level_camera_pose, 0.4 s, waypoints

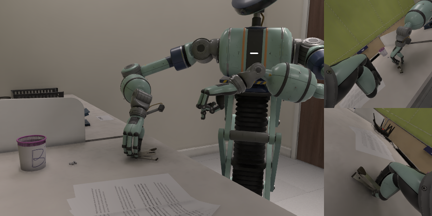R -93 387 1162, -1 100 -5, -27 -5 -96, 14, tips 16 30 125, 21 59 126, 5 59 126, -12 53 122. L 142 230 1083, -34 94 -5, 93 34 14, 0, tips 21 -44 80, 17 -47 124, 6 -44 74, -10 -40 66. Camera 403, 0 18 98, 100 -1 0
R477597541499600495473495404014t500500500i500500500m500500500r500500500 L535558521466594495593534514000t500500500i500500500m500500500r500500500

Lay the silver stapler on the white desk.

R477597541499600495472495404001t501512497i499492497m500496498 L535558520r500500501
